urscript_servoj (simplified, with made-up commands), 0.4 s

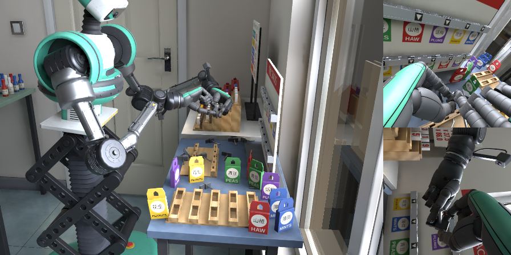R joints 30 20 -64 122 -34 -53 9, 467 87 197, 89 -6 -45, 29 84 46, 6, tips 15 32 124, 16 62 125, 6 44 63, -10 41 56, -22 41 51. L joints 17 29 -6 110 74 -68 28, 485 104 174, -19 -81 -55, -98 19 6, 0, tips 14 -33 124, 17 -52 126, 6 -45 62, -10 -43 56, -22 -42 51. Torso joints 255. Base. Camera 528 -1213 583, -11 94 -33, 99 11 0
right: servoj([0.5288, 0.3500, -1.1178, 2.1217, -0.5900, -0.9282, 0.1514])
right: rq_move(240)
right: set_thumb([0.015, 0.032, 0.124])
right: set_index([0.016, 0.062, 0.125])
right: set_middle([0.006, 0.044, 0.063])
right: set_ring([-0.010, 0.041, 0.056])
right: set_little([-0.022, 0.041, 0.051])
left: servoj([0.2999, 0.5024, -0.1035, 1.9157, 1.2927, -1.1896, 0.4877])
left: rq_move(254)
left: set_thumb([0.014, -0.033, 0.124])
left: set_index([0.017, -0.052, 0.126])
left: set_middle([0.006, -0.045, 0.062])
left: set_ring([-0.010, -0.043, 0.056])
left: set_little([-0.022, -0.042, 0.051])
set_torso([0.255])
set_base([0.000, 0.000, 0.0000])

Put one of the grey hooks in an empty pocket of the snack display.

right: rq_move(255)
right: set_thumb([0.016, 0.045, 0.120])
right: set_index([0.018, 0.050, 0.121])
right: set_middle([0.006, 0.045, 0.062])
right: set_ring([-0.010, 0.043, 0.055])
right: set_little([-0.022, 0.042, 0.051])
left: rq_move(226)
left: set_thumb([0.015, -0.028, 0.124])
left: set_index([0.015, -0.064, 0.125])
left: set_middle([0.006, -0.043, 0.072])
left: set_ring([-0.010, -0.041, 0.061])
left: set_little([-0.021, -0.039, 0.058])
